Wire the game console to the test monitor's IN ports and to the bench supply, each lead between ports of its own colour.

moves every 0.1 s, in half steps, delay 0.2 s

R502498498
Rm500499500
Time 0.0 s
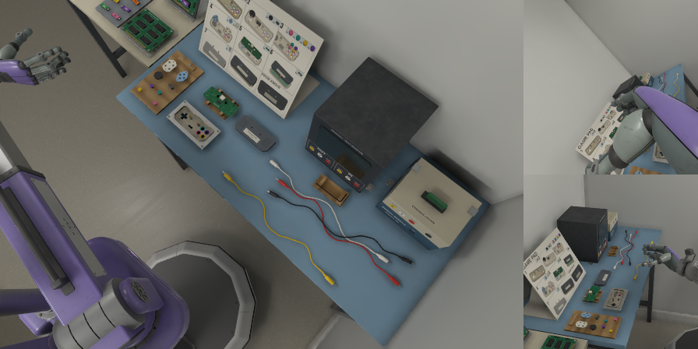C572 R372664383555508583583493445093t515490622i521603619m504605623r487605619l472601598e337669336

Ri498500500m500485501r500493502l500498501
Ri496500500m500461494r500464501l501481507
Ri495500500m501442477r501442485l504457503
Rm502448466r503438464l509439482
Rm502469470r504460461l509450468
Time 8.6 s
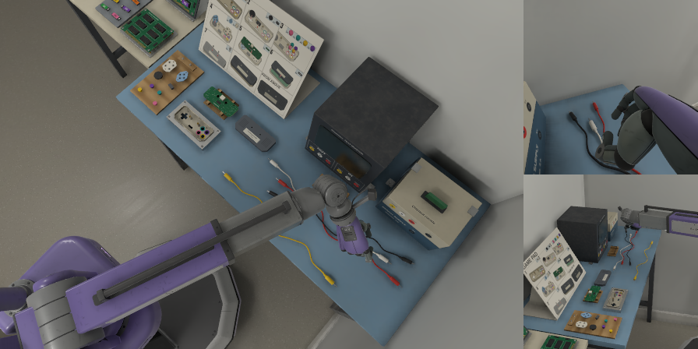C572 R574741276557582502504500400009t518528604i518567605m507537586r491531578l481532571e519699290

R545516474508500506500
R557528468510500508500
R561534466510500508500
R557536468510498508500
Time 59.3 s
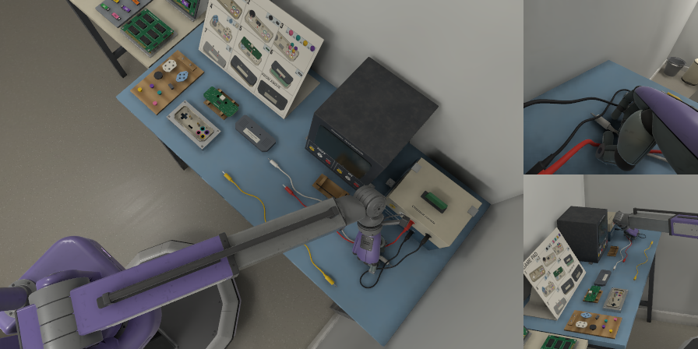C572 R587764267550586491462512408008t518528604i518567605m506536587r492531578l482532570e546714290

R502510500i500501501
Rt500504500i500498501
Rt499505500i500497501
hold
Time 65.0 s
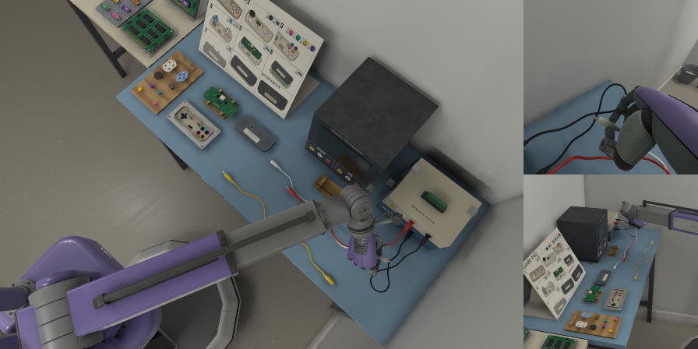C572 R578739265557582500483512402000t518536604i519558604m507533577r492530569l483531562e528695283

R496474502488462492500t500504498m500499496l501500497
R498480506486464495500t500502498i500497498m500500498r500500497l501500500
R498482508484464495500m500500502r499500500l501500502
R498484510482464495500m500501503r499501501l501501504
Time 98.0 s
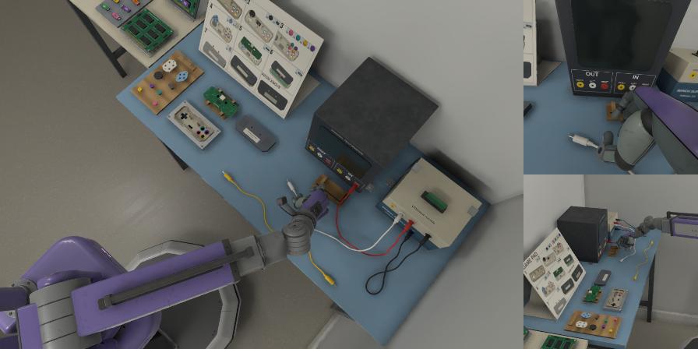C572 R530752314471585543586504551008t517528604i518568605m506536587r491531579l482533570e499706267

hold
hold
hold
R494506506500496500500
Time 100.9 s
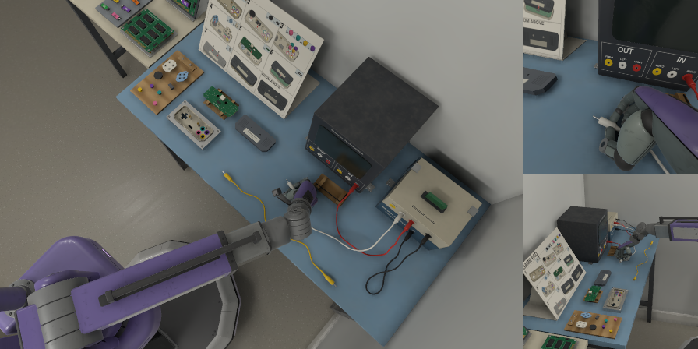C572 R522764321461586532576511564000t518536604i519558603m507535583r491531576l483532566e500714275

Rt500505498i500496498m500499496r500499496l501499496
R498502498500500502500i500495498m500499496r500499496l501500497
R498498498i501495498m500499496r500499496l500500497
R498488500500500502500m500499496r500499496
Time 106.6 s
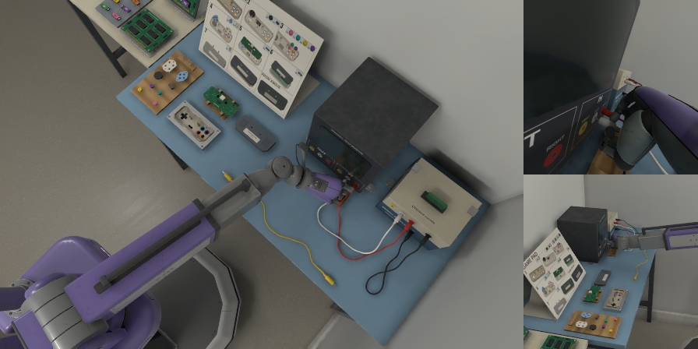C572 R561755320556581514574458447000t517536604i519558603m507533576r492529569l483531561e492720309

Rt503518489i504484488
Rt503523484i504481484m500500499r499500497l501500500
Rt503523483i504480483m500500497r499500496l500500499
R502498502t504522484i505481484l500500498
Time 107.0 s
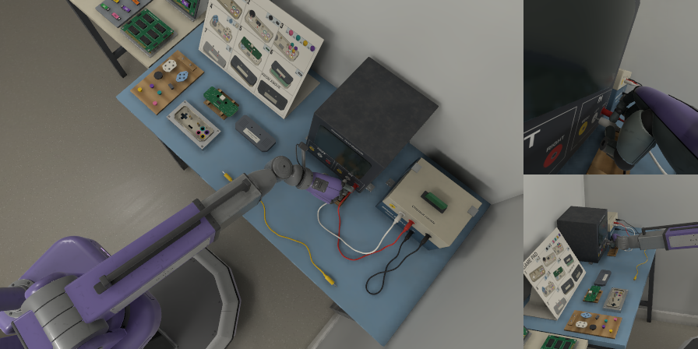C572 R561755320556581514574458447000t517537604i519557602m507533574r492529567l483531559e492720309

Rt504522484i505480484m500500497
R502500504t504523483i505480483
R504500506t504523482r500500498
R508500510
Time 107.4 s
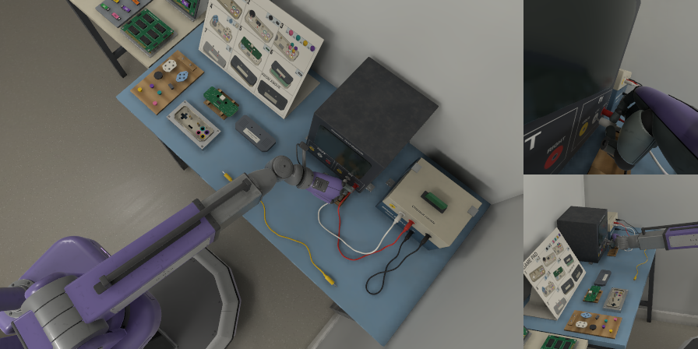C572 R561755320556582514574458447000t517538604i519557603m507533571r492529564l482531557e492720309

R510500510
R510500512
R513502514
R515504513
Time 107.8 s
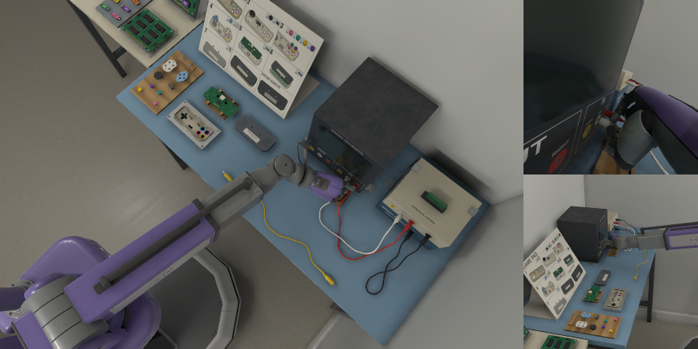C572 R562755322556581514574458447000t516538604i519557603m507533570r492529564l482531557e494721310

R515504513
R515506513
R515506513
hold
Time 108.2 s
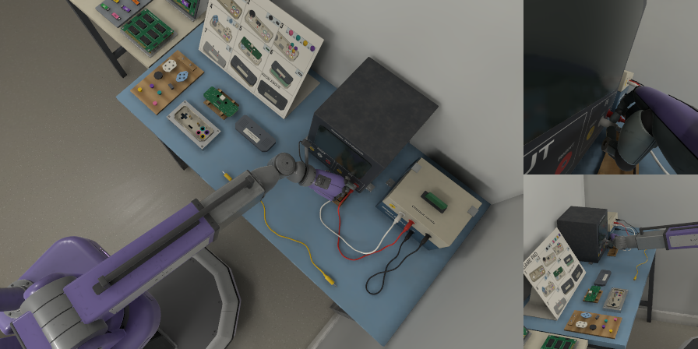C572 R563755322557581514573458447000t515538604i519557602m507533570r492529564l482531557e495721311

hold
R510504510
R504502504
R502502500
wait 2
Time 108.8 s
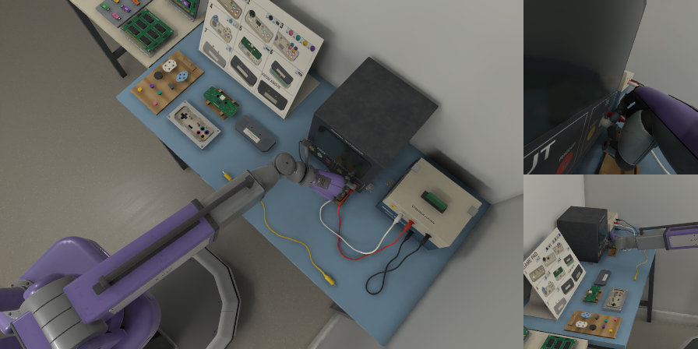C572 R563755322557581514574458447000t515538604i519557602m507533570r492529564l482531557e494721311

R502500500
R500500498
hold
Rt504519487i504484488r500500499
Rt501507496i501494497
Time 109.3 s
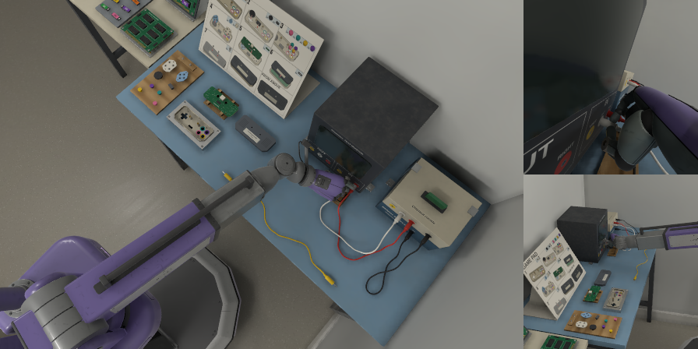C572 R563755322556581514574458447000t516538604i519557602m507533570r492529564l482531557e494721311

Rt500499500i500501500r499500500l499500500
R502500500r499500500l499500500
Rt500499500i500501500r500500499l501500500
Rt500499499i500501500r501500500l501500500
Rt500497500i500503501
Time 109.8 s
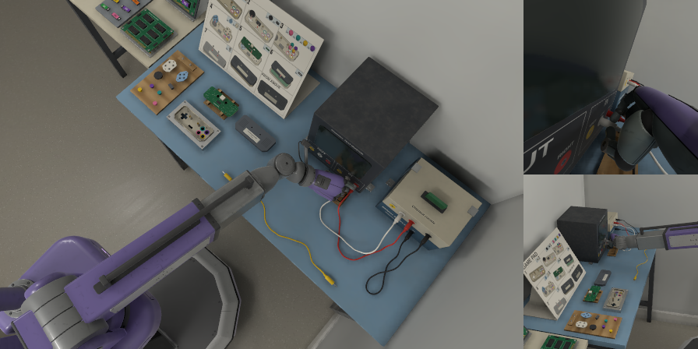C572 R563755322556581514574458447000t516536604i519558603m507533570r492529564l482531557e494721311

Rt500493501i499507502m500500504r500500503l500500502
Rt500492501i498508502m500501505r500499506l500500508
Rt501496500i499505502m499502509r499501509l500501510
Ri499501500m499502509l500501505
Rt501501499i500499500m499502506r499501505l501500505
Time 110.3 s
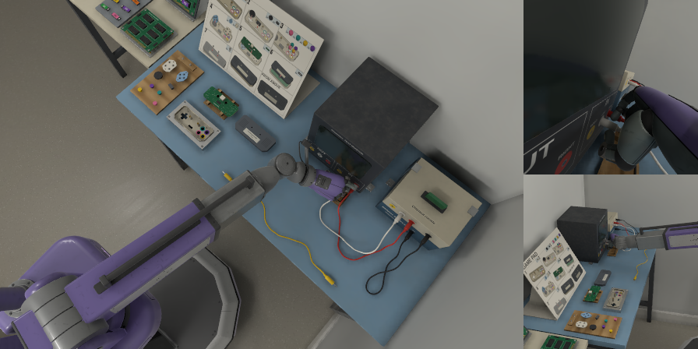C572 R563755322556582514574458447005t516529605i518565605m507533574r492528568l482531561e494721311

R498496498m500501503r500501503l500500505
R494492498m500501503r500501503
R488484496m500501503r500501502
R482476491m500501503r500501502l500501502
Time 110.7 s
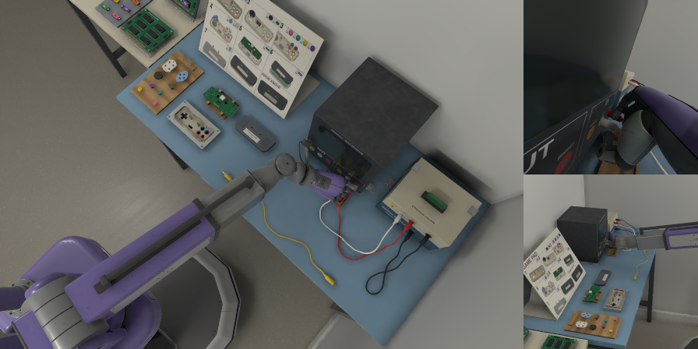C572 R563755322556582514574458447006t517529604i518566605m506535581r492530576l482531568e494720311

R471466483m500501503
R461456475
R457452468502504500500t501499500i500502500m500501502
R458454462506510502500
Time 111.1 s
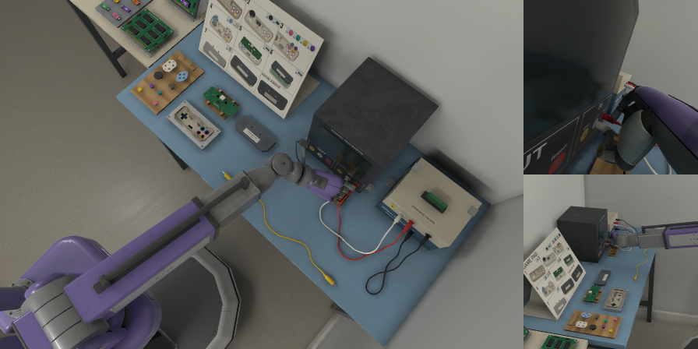C572 R558750320556582514574458447006t517529604i518565605m506536585r492531578l482532570e489715308

R466466457512516504500t500499500m500500501
R476480457516522503500
R484490459520526503500
R488496458520530503500
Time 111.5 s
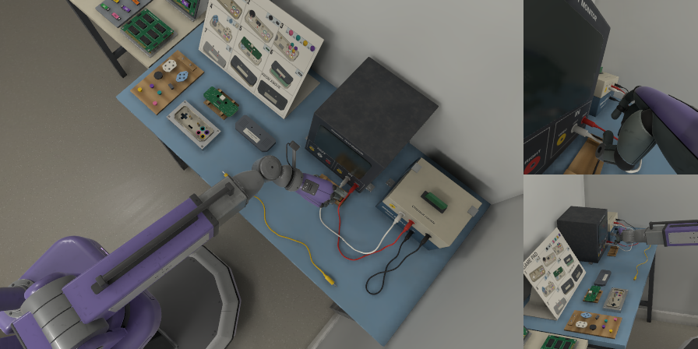C572 R551742313556581515570462440008t518529604i518567605m506536586r492531578l482532570e483708302

R490498458522534503500
R492500458522534503500
R492502458520534503500
R492504458518534503500
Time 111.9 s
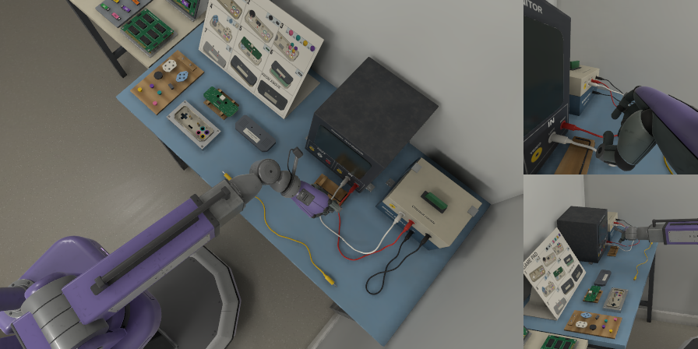C572 R548741305558580515556474421008t517529604i518567605m506536587r492531578l482532570e483705300

R490506460518536503500
R490506460518536503500
R490506458518536503500
R492508458516536503500
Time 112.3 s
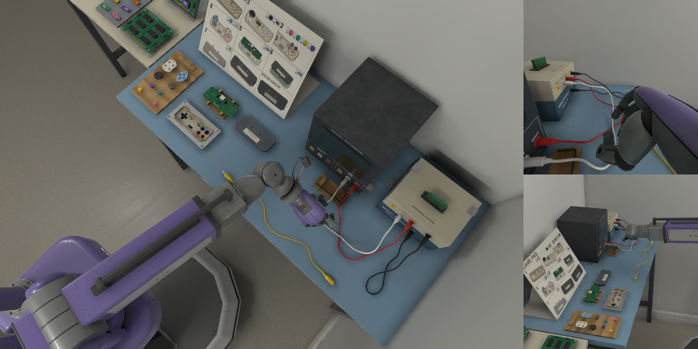C572 R547742296559580512536487408008t517529604i518567605m506536587r492531578l482532570e485704299

R492508458516538503500
R492508460514538503500
R492506460514538503500
R492506458512538504500
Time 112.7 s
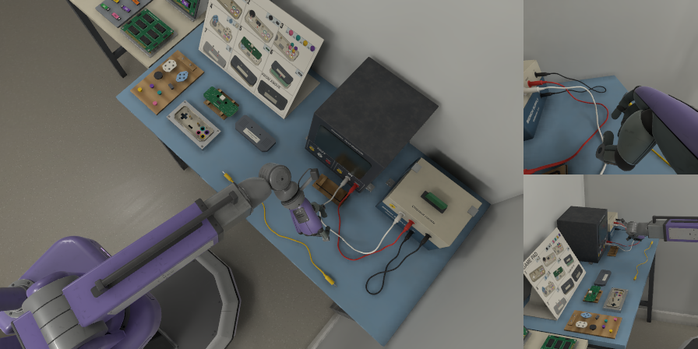C572 R545744288560580506512499401008t517529604i518567605m506536587r492531578l482532570e490703297

R492506460512538504500
R492508460512538504500
R492508460510538504500
R492510460508538504500
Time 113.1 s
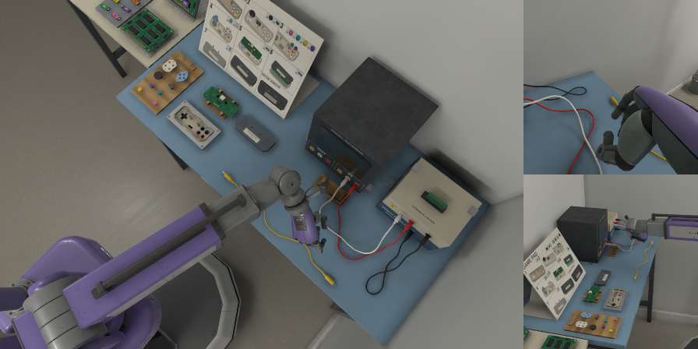C572 R544746280559581498485508401008t517529604i518567605m506536587r492531578l482532570e495702295

R492512460506540504500
R492514460506540504500
R492514460506540506500
R492514460504540506500
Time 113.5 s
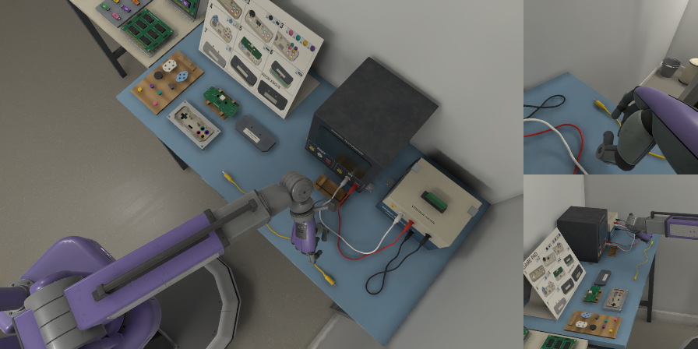C572 R542748272555583487459513410008t517529604i518567605m506536587r492531578l482532570e502702291

R493514462502536506500
R493514466502534506500
R495510472502526506500
R497506482500518504500
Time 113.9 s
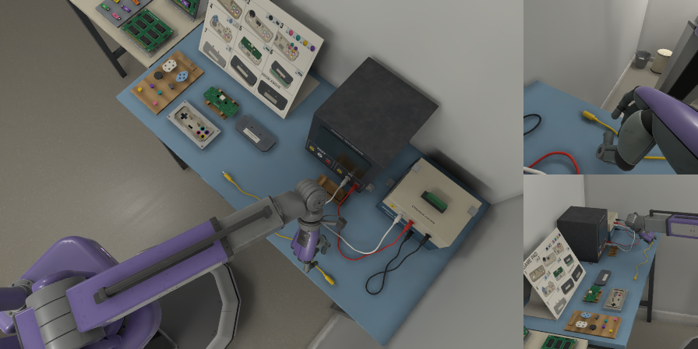C572 R540751264547585476437513424008t517529604i518567605m506536587r492531578l482532570e510704287

R498502490500510502500
hold
R500500498500502500500
hold
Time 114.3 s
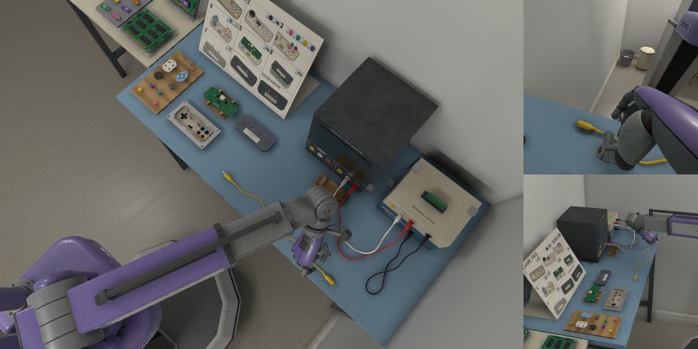C572 R539753260542586471428512432008t517529604i518567605m506536587r492531578l482532570e514704285

hold
R506504494
R511510486
R523522473500498500500
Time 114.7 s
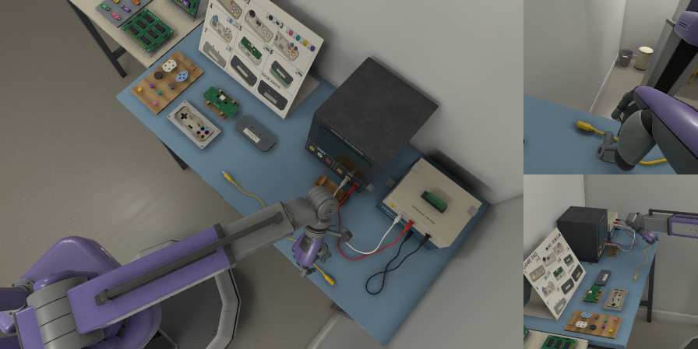C572 R539753260542586471428512432008t517529604i518567605m506536587r492531578l482532570e514705285

R531530467
R531536467500498500500
R523534473
R513530483
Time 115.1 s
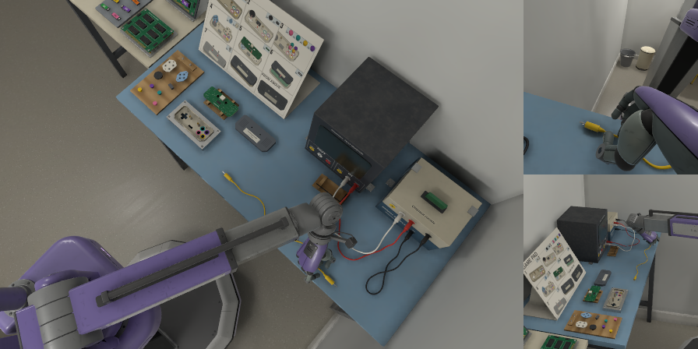C572 R545758255542586471428512431008t517529604i518567605m506536587r492531578l482532570e519710281

R508524490
R502518496
R502510498
R500508500
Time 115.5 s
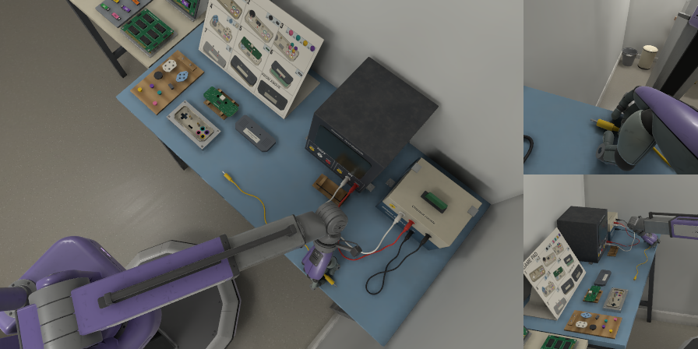C572 R547764252542586471429512431008t517529604i518567604m506536587r492531578l482532570e521714279

Rt500502500i499500502
Rt500505500i499497501
hold
Rt500504500i500497501
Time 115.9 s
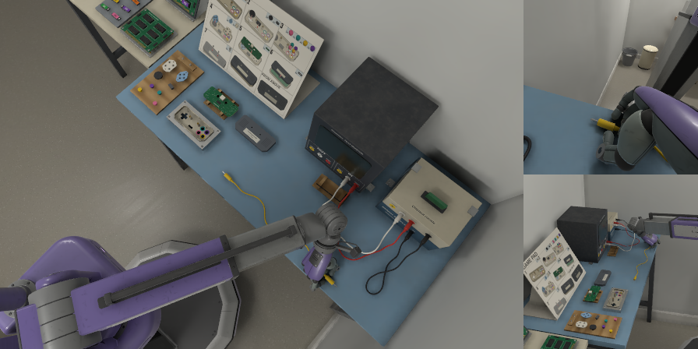C572 R547764252542586471428512431006t517529604i518565603m506536586r492531578l482532570e521714279

Ri500497501
Rt500502500i500497501
Rt500502500i500497500
Rt500503500i500496500
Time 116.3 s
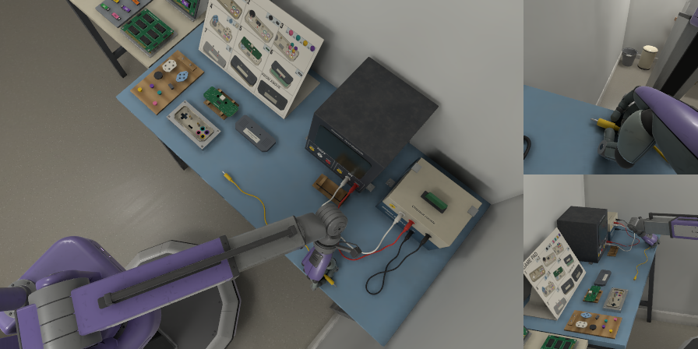C572 R547764252542586471429512431000t517534604i519561603m506536586r491531578l482532570e521714279

Rt500498500i500496500
Rt500500499i500499500
Rt500503498i500498499m500499498r500499497l501500498
Rt501505498m500498496r500499496l502499496
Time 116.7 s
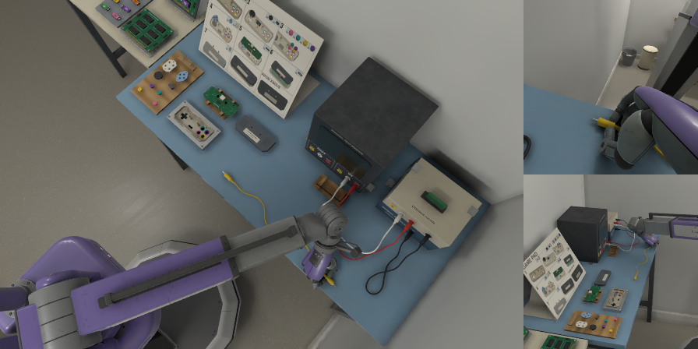C572 R547764252541586472429511431000t517534604i519557604m506536586r491531578l482532570e521714279

Rt501505498i501497498m500498496
Ri501496498m500498496r500499496l502499496
Rm500498496r500499496l501499496
Rm500499496r500499496
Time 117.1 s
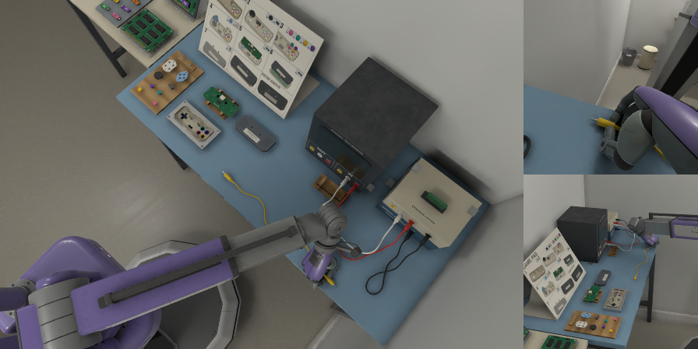C572 R547764252541586472429512431000t518536604i519558603m507534583r491531576l483531566e521714279

Rm500499496r500499496l501500497
Rm500499496r500499496l501500498
R502502500t500505498i501495497m500499496r500499496l501500498
R500498502m500499496r500499496l500500498
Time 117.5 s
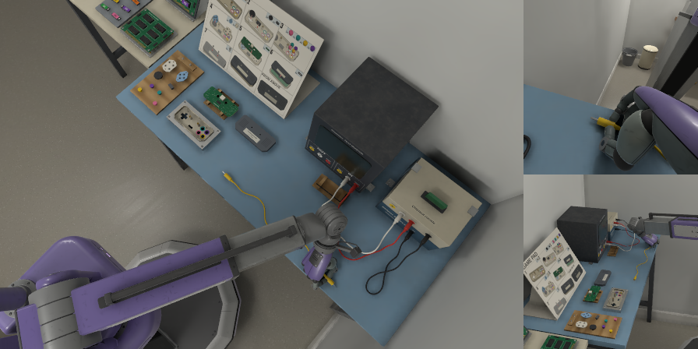C572 R547765252542586471429512431000t518537604i519558603m507532577r491529571l484530561e521715279

R498492504m500500496r500499496l500500498
R494482506t500505497r500499496
R490470508500498498500t500503498i500496498m500500497r500500496l500501498
R489460514t500502499i500498499m500501500r500501498l501501501
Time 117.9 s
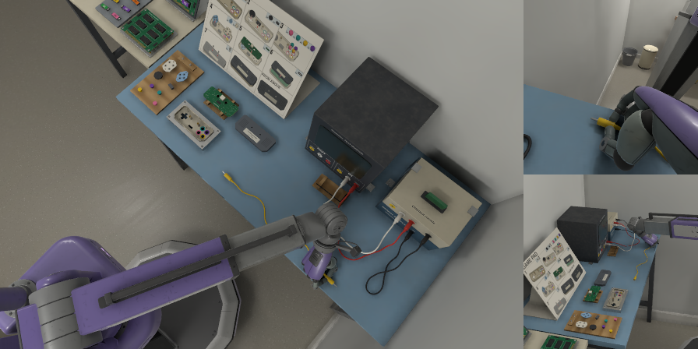C572 R547763253542586471429512431000t518537604i520557603m507532573r492528568l483530559e521713279

R489456518500492498500m500501502l501501503
R495456522500486496500m500501504r500501501l500500504
R503460524500476494500m500501504r500501501l500500504
R515470525498468492500
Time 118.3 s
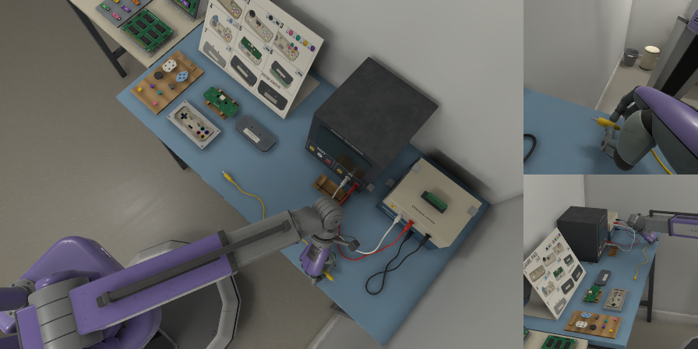C572 R545755256545585474433513427000t518537604i519558604m507533574r492529568l483531559e516706282

R523476523496462492500
R527480523496460492500
R527480521496460492500i500496498m500500501
R527480521494460492500t500503498m500499500r500500498
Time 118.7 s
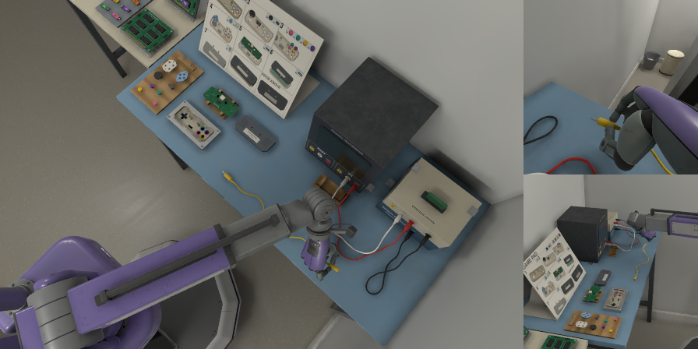C572 R550749262555582486456514412000t518536604i519558604m507534576r492530569l483531561e511703284

R527480521492458492500t500504498m500499498r500500497l501500500
R529482523490458492500t500504497i501495497m500499496r500500496l501500498
R529482523488460492500t501505497l501500497
R529482523486460493500m500500496r500500496
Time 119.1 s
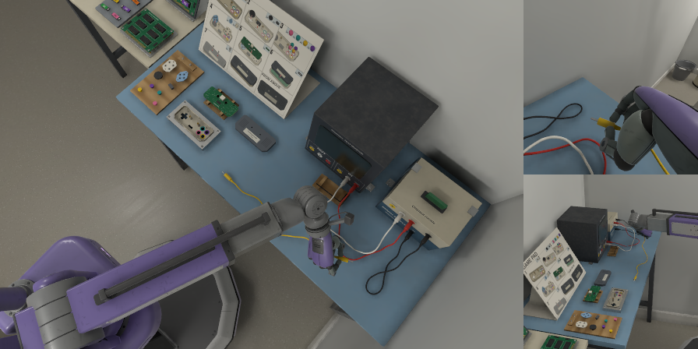C572 R556746266561579496479511403000t517537604i519558603m507533575r492530568l483531560e506702285

R527482521486462493500m500500497r500499496l501500498
R527482521486462495500
R527484521484462495500
R529486523482462495500i501495498m500500499
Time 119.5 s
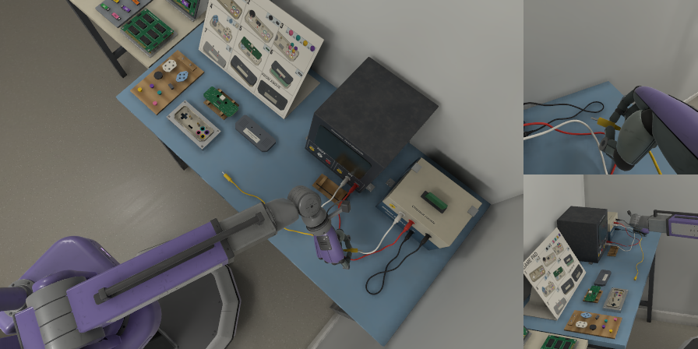C572 R561743271564577505506501400000t518537604i519558603m507533571r492529564l483531557e503702285

R529490523480464495500
R529490521480464495500
R529490521480464495500t500505497i501495497
R529488521480464495500
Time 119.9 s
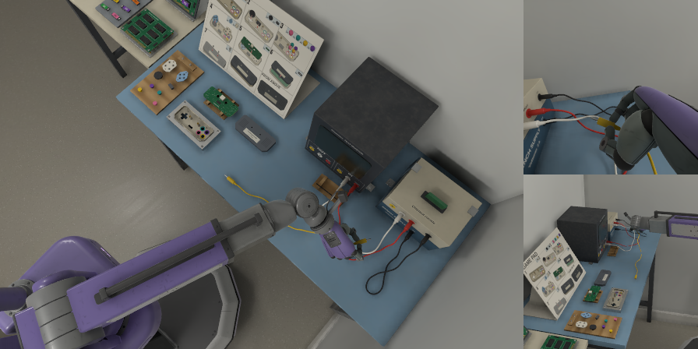C572 R567740276564576511531487406000t518537604i519558604m507533570r492529564l483531557e502704284

R529488523478466495500
R527488521476466495500
R527490523476468495500
R527492523478470495500
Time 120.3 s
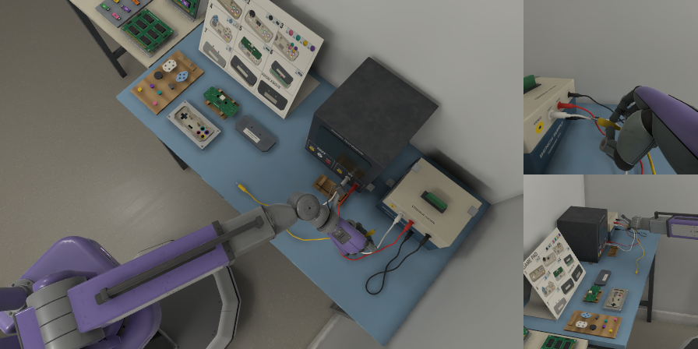C572 R573738281563577514552472419000t518537604i519557603m507533570r492529564l483531557e503706283

R529496525480474495500
R531504525484478497500
R529512527488484496500t500504497
R527518527t500502498i500497499m500500501l500500502
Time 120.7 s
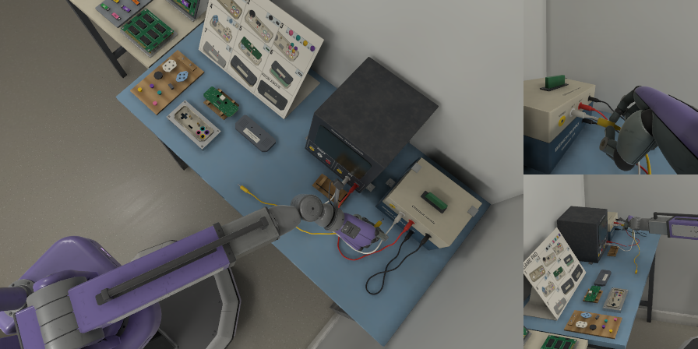C572 R580738287562577514566459436000t518537604i519557603m507533570r492529564l483531557e506708283

R521518521t500502499i500498499m500500504r499501501l500500504
R515514515m500500505r499501503l501501505
R506506508m500501505r499501503l501501505
Rm500501504r500500502
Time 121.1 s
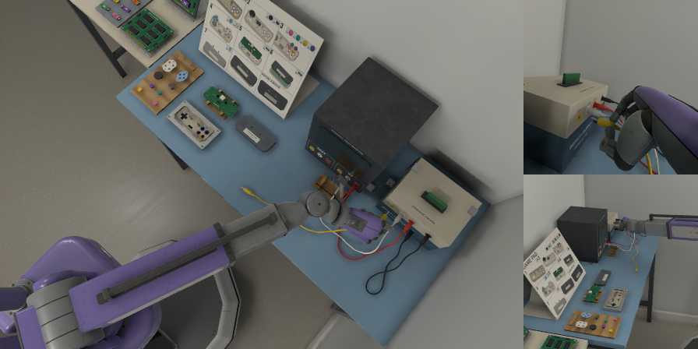C572 R584742291562577514566458438000t518537604i519558604m507532573r492529566l483531559e511712286

hold
hold
R502500504500496502500
R506502508498494502500
R510502510
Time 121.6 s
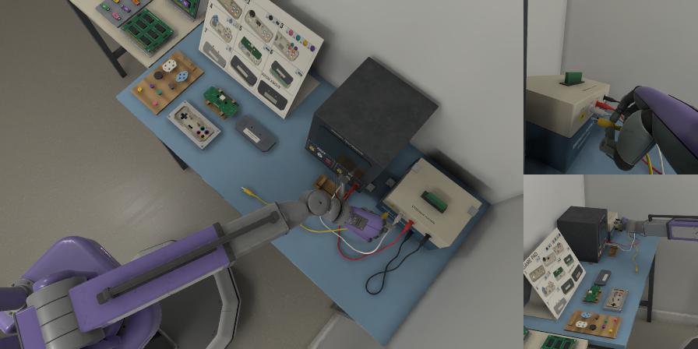C572 R584742291562577515567458439000t518536604i519558604m507533577r492530569l483531562e511712287

R510500510
R508498510
R506498508
R504498506
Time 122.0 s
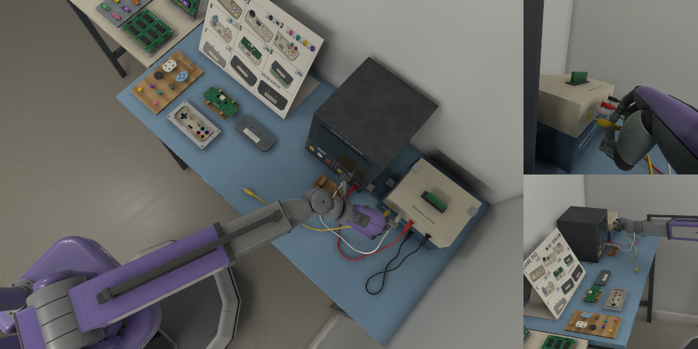C572 R586742294561577515568458440000t518536604i519558604m507533577r492530569l483531562e513712288

R502496504
R502496504
hold
hold
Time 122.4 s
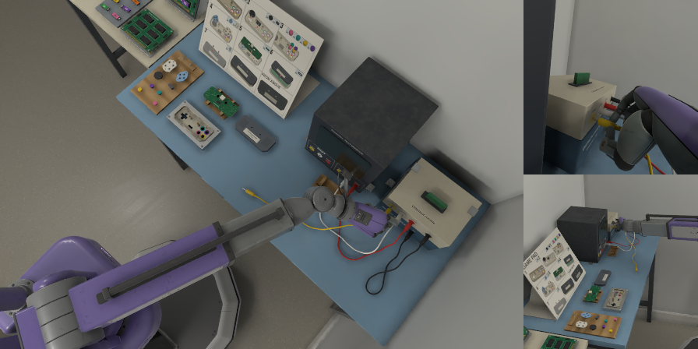C572 R587742295561577515568458440000t517536604i519558604m507533577r492530569l483531562e514712289

Ri501497498
Rt501503498i501496498m500500499
Rt501504498m500500498r500500497l501500499
Rt501504497i501495497m500499496r500500496l501500498
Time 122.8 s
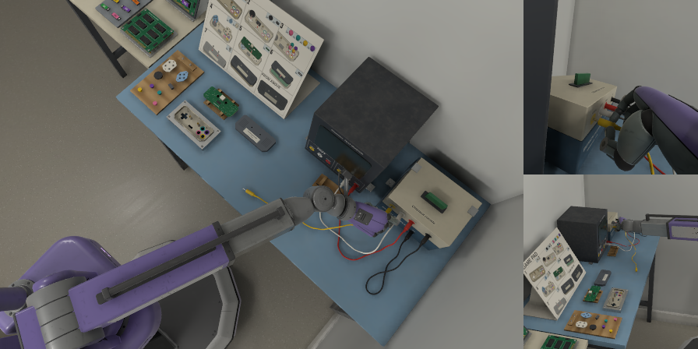C572 R587742295561577516568458440000t517537604i519558603m507533577r492530569l483531562e514712289

Rt501511494i502490494m500500498r500500497l501500499
Rt503518488i504483488
R500498502t503523483i504479483m500500499r499500498l501500500
Ri503480484m500500498r499500497l501500499
Rt504523484i504482486m500499497r499500496l501500498
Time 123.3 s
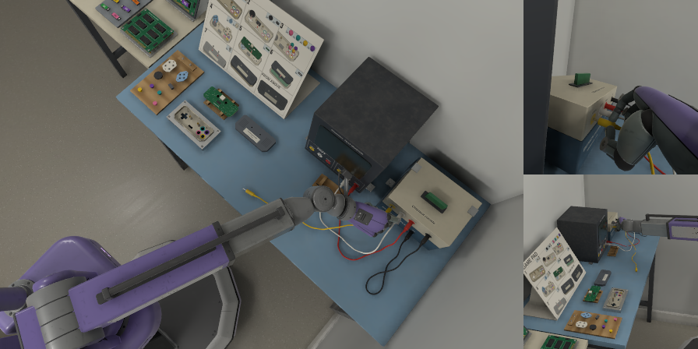C572 R587742295561577516568458440000t517537604i520556603m507533574r492530567l483531560e514712289

R502500500t505525481i505480484m500499497
R504500502i505480483
R506500506r500500498
R508498510t504524480
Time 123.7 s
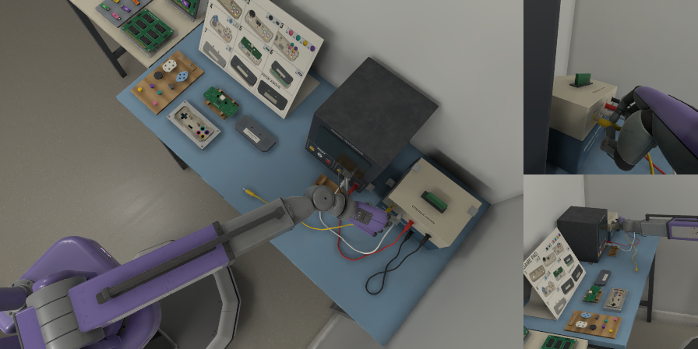C572 R587742295561577516568458440000t517537604i519556603m507532571r492529564l483531557e514712290

R510500512
R512500512
R514502511
R517504513
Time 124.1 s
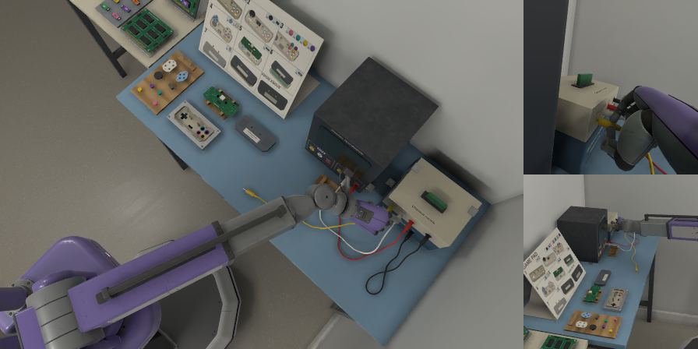C572 R588742296561577515568458440000t516538604i519556603m507532570r492529564l483531557e516712291

R517506513
R515506513
R515506513
hold
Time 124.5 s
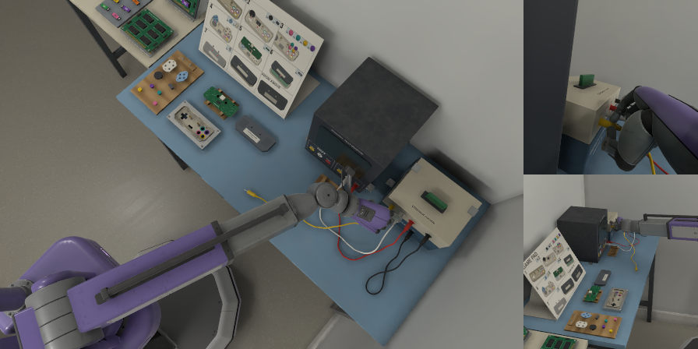C572 R590742297562577515568458440000t515538604i519557603m507532570r492529564l483531557e517712292

hold
R510504510
R504502504
R502502500
hold
